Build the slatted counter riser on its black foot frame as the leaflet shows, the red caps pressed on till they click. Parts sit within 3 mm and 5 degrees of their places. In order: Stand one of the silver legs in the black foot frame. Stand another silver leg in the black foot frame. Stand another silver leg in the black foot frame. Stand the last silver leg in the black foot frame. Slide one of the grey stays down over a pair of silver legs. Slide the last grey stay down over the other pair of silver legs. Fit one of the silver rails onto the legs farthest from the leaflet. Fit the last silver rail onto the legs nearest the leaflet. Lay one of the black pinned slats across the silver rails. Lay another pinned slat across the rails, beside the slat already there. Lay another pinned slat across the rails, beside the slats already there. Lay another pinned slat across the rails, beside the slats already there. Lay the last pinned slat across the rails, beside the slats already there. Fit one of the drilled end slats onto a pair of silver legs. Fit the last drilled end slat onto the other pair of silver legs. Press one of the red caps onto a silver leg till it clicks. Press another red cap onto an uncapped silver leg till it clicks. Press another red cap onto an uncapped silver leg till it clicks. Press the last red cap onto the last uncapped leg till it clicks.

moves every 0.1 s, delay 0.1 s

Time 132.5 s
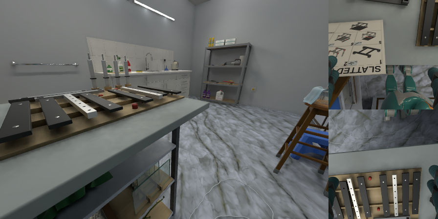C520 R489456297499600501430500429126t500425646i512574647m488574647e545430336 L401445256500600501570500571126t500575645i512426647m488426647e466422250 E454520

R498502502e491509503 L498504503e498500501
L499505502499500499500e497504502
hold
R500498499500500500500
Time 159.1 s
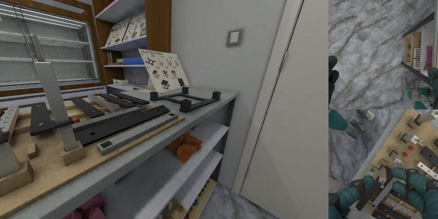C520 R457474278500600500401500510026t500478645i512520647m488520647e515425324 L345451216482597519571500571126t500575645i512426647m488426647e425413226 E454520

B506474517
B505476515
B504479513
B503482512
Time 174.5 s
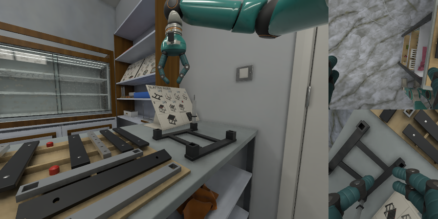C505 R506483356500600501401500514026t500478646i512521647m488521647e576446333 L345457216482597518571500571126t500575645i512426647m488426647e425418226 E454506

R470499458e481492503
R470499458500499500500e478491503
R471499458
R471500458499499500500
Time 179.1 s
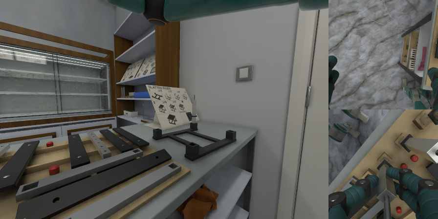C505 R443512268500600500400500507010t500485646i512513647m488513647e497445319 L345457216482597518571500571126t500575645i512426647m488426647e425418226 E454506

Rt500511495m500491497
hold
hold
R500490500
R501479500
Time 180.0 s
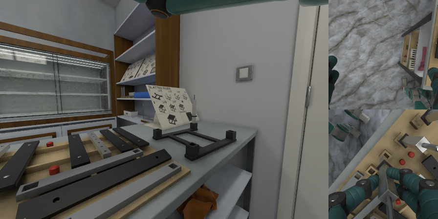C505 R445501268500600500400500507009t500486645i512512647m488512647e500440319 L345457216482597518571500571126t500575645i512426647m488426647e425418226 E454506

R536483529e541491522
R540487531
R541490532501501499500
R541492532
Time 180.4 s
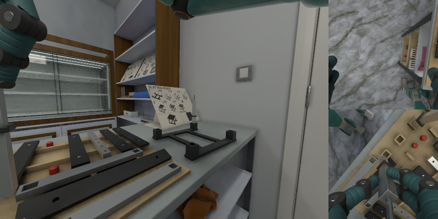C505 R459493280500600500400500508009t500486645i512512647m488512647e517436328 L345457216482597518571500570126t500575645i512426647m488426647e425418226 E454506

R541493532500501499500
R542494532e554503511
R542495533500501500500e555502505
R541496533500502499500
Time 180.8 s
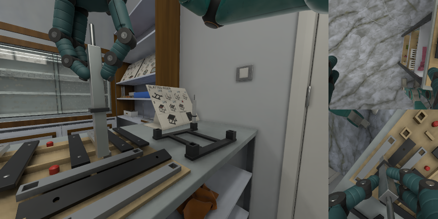C505 R478490294500600500400500510009t500487645i512512647m488512647e541438335 L345457216482597519571500570126t500575645i512426647m488426647e425418226 E454506

R541496532
R541497532
R541497532
R542498532501501499500
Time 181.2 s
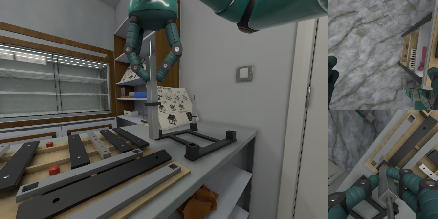C505 R496488309500600500401500512009t500487645i512512647m488512647e566441334 L345457216482597518571500571126t500575645i512426647m488426647e425419226 E454506

R542498533
R541499533500501500500
R541500532500502500500
R541500532
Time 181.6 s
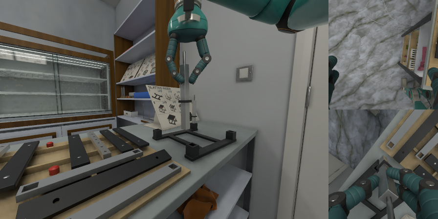C505 R515488323500600500401500513009t500487645i512512647m488512647e588445326 L345457216482597519571500570126t500575645i512426647m488426647e425419226 E454506

R541501533
R541502533500501499500e527507478
R541502533e522508481
R541503532501501499500
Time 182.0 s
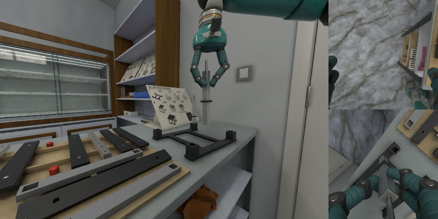C505 R534488338501600500401501515009t500487645i512512647m488512647e603447315 L345457216482597519571500570126t500575645i512426647m488426647e425418226 E454506

R541504532
R541506532500501500500
R540507533500501500500
R540509532501501499500
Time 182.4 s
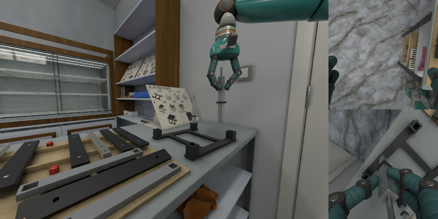C505 R552490352501600500401501516009t500487645i512512647m488512647e610449308 L345457216482597519571500571126t500575645i512426647m488426647e425418226 E454506

R537512529e505503495
R532514525501501500500e503504498
R521515518
R512515510
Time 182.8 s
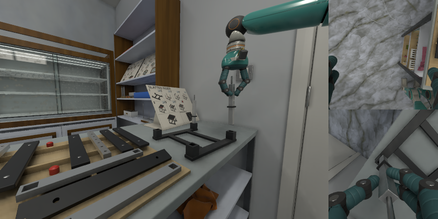C505 R569495365501600500402501517009t500487645i512512647m488512647e612450305 L345457216482597519571500571126t500575645i512426647m488426647e425418226 E454506

R504509504
hold
hold
R500499500
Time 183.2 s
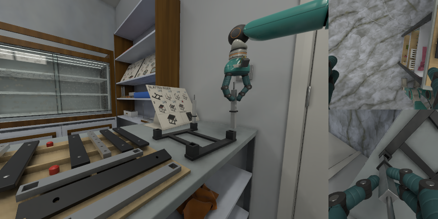C505 R572499367501600501402501518009t500487645i512512647m488512647e612450304 L345457216482597518571500571126t500575645i512426647m488426647e425418226 E454506

hold
R499501501501500501500
R499502501501500503500
R499505501500501503500
R499507500500501502500
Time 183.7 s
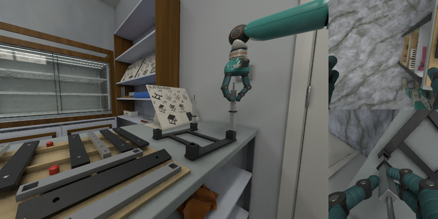C505 R572499368500600502402499518009t500487645i512512647m488512647e613450304 L345457216482597518571500571126t500575645i512426647m488426647e425418226 E454506

R499505500500500501500
hold
hold
hold
R500502500
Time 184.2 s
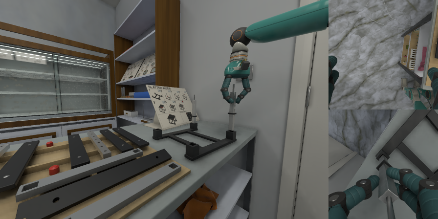C505 R572501368498600502402497518009t500487645i512512647m488512647e613450303 L345457216482597518571500571126t500575645i512426647m488426647e425418226 E454506

R500504500
R501504500
R501504500
R500505500
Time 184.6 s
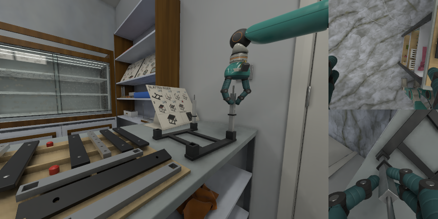C505 R572503368498600502402497518009t500487645i512512647m488512647e613450303 L345457216482597518571500571126t500575645i512426647m488426647e425418226 E454506

R500505500
R500505500
R500505500
R500505500
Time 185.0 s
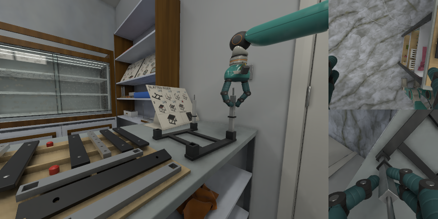C505 R572505368498600502402497518009t500487645i512512647m488512647e613450303 L345457216482597518571500571126t500575645i512426647m488426647e425418226 E454506

R500505500
R500505500
R500505500
R500505500
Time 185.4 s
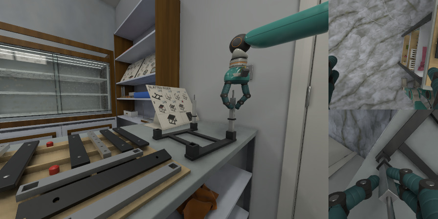C505 R572507368498600502402497518009t500487645i512512647m488512647e613450303 L345457216482597518571500571126t500575645i512426647m488426647e425418226 E454506

R500505500
R500504500
R500504500
R500505500
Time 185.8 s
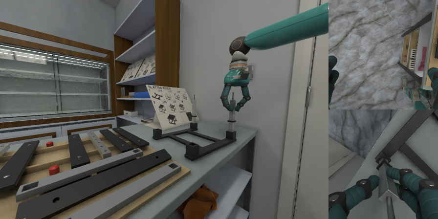C505 R572510368498600502402497518009t500487645i512512647m488512647e613450303 L345457216482597518571500571126t500575645i512426647m488426647e425418226 E454506

R500505500
hold
R500500500
hold
Rt500510496i500491497m500490496
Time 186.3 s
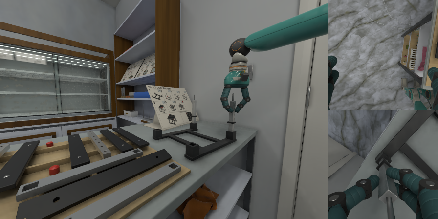C505 R572511368498600502402497518009t500487645i512512647m488512647e613450303 L345457216482597518571500571126t500575645i512426647m488426647e425418226 E454506

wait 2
R500500500
Rt500507498i500494498m500494498
Rt500502500i500499500m500498500
Rt500499500i500501500m500501500
Rt500498500i500503500m500502500
Rt500497499i500504499m500504499
Rt500495499i500506499m500506499
Rt500493500i500507500m500508500
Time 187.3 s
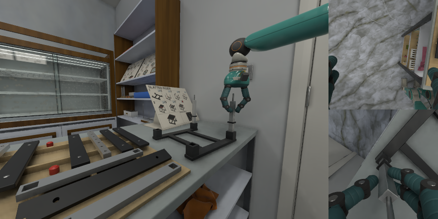C505 R572511368498600502402497518014t500484646i512515647m488514647e613450303 L345457216482597518571500571126t500575645i512426647m488426647e425418226 E454506

Rt500495500i500505500m500505500
hold
hold
hold
hold
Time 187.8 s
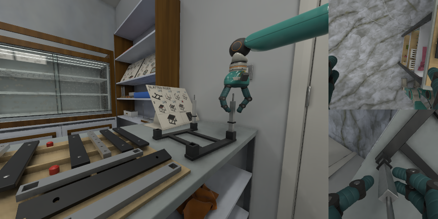C505 R572511368498600502402497518026t500478645i512521647m488521647e613450303 L345457216482597518571500571126t500575645i512426647m488426647e425418226 E454506

R500490500
R500479500
R500471499
R500468499
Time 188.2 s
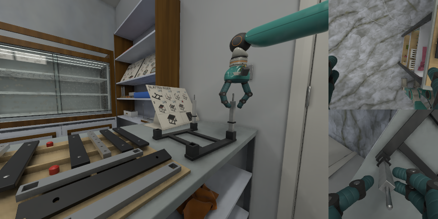C505 R572505368498600502402497518026t500478645i512521647m488521647e613450303 L345457216482597518571500571126t500575645i512426647m488426647e425418226 E454506

R498469495
R494472489
R486477477500499500500
R478481465e504503495
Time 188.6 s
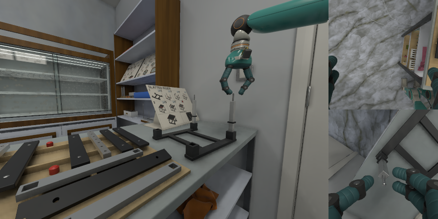C505 R570491364497600502402497518026t500478645i512521647m488521647e613449303 L345457216482597518571500571126t500575645i512426647m488426647e425418226 E454506

R473486460500499499500e503504497
R469489459
R466492460499499500500
R464494461
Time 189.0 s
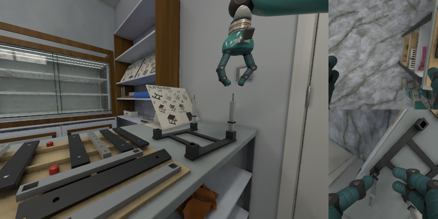C505 R557485347498600503401498517026t500478645i512521647m488521647e615450301 L345457216482597518571500571126t500575645i512426647m488426647e425418226 E454506

R462495462499499500500
R461496463
R460497464498499500500
R459497465
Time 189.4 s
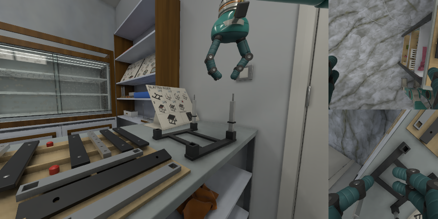C505 R540483330499600503401498516026t500478645i512521647m488521647e610448306 L345457216482597518571500571126t500575645i512426647m488426647e425418226 E454506

R458498466499499500500
R457498467
R456499468499499500500
R456499468e448490530
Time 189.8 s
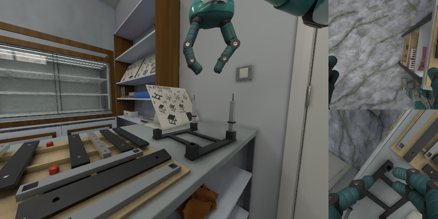C505 R521482315499600502401499514026t500478645i512521647m488521647e596445320 L345457216482597518571500571126t500575645i512426647m488426647e425418226 E454506

R456499469e445489525
R456499469500499501500e441489520
R456501470e438491515
R455500471499499500500e438490509
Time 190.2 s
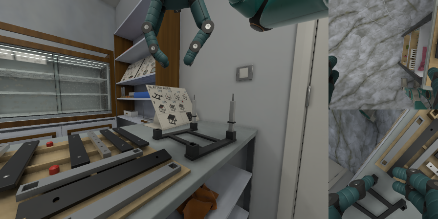C505 R502482301499600501401499513026t500478645i512521647m488521647e571441333 L345457216482597518571500571126t500575645i512426647m488426647e425418226 E454506

R455501471499499500500e440490503
R455501471
R455501472500499501500
R455502472
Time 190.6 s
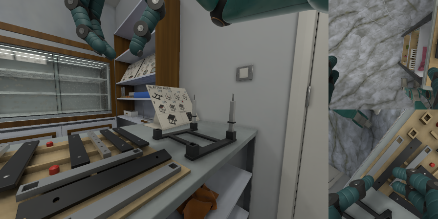C505 R482482289500600501401500512026t500478645i512521647m488521647e543436334 L345457216482597518571500571126t500575645i512426647m488426647e425418226 E454506

R455502472500499500500
R454503472499499500500
R454503472e453496477
R455503472500499501500e456496474
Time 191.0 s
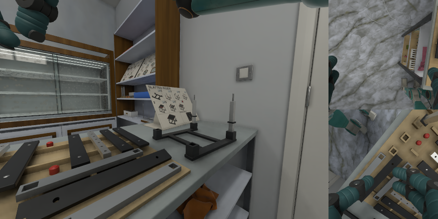C505 R461484276501600500401501511026t500478645i512521647m488521647e518435328 L345457216482597518571500571126t500575645i512426647m488426647e425418226 E454506

R455504471500498501500e457500471
R456506472e460504471
R459507473e464503469
R463509476500499501500e469505471
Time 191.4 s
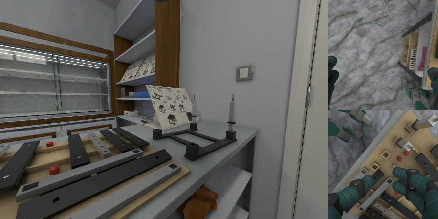C505 R442486264501600500400501509026t500478645i512521647m488521647e499435315 L345457216482597518571500571126t500575645i512426647m488426647e425418226 E454506

R473509482e478505478
R483508488
R492505495
R498503499499500500500
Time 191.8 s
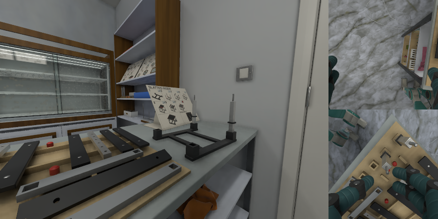C505 R431490257500600500400500508026t500478645i512521647m488521647e488437305 L345457216482597518571500571126t500575645i512426647m488426647e425418226 E454506

hold
hold
R500509501
R500520501
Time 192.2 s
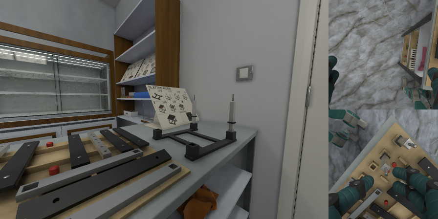C505 R431490257500600500400500508026t500478645i512521647m488521647e488438305 L345457216482597518571500571126t500575645i512426647m488426647e425419226 E454506

R500527502
R499529502
R499529501
R500528500e498510503
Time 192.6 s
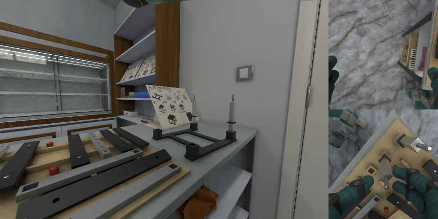C505 R431502257500600500400500508026t500478645i512521647m488521647e487443307 L345457216482597518571500571126t500575645i512426647m488426647e425418226 E454506

R500524500e498508502
R500518500
R500510500
R500503500
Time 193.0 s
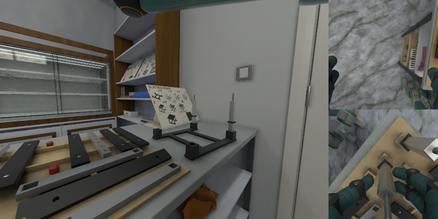C505 R431511257500600500400500508026t500478645i512521647m488521647e486447308 L345457216482597518571500571126t500575645i512426647m488426647e425418226 E454506

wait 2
Rt500503500i500496500m500496500
R501501500t500504500i500495500m500495500
hold
R500500500t500504500i500495500m500495500
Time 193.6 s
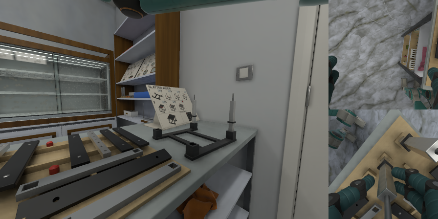C505 R431512257500600500400500508022t500480645i512519647m488518647e486448308 L345457216482597518571500571126t500575645i512426647m488426647e425418226 E454506

Rt500504500i500495500m500495500
Rt500504500i500495500m500495500
Rt500504500i500495500m500495500
Rt500499500i500499500m500499500
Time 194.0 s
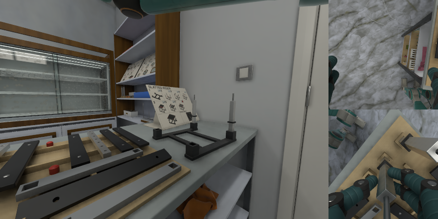C505 R431512257500600500400500508013t500484645i512514647m488513647e486448308 L345457216482597518571500571126t500575645i512426647m488426647e425418226 E454506

Rt500504499i500497499m500497499
Rt500508496i500494497m500494497
Rt500511495i500493496m500492496
Rt500510496i500493497m500493497
Rt500510496i500492497m500493497
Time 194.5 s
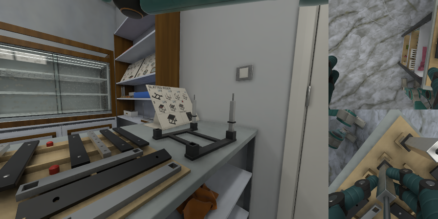C505 R431512257500600500400500508009t500485645i512512646m488511646e486448308 L345457216482597518571500571126t500575645i512426647m488426647e425418226 E454506

hold
R500498500
R500490500
R500481500
R501475501
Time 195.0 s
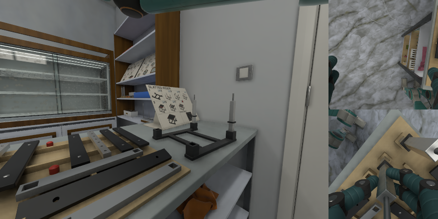C505 R431510257500600499400500508009t500486645i512512646m488511646e486447308 L345457216482597518571500571126t500575645i512426647m488426647e425418226 E454506

R504473505
R510475517
R515479529
R520484539501501500500e529492526
